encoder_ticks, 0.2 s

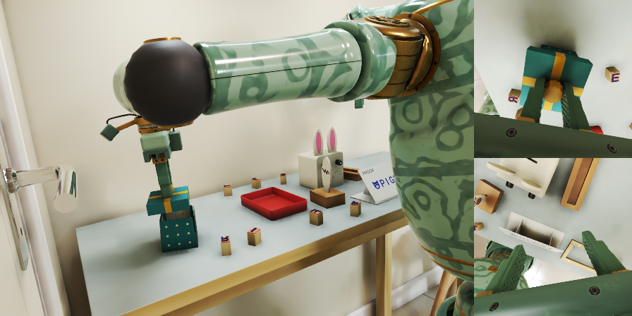R joints 131 26 -100 113 145 -100 73, 421 -73 236, 0 0 -100, 65 -76 0, 75. L joints 126 96 -112 110 127 -110 120, 386 502 122, 1 -5 -100, 94 -34 3, 23. Torso joints 236. Base. Camera -261 661 313, 88 -44 -21, -46 -88 -9
3536,2348,905,3335,3695,914,2876,75,3480,3141,774,3296,3489,793,3411,23,236,0,0,2048

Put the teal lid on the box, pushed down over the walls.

3536,2348,905,3335,3695,914,2876,75,3479,3157,766,3281,3493,837,3358,19,236,0,0,2048
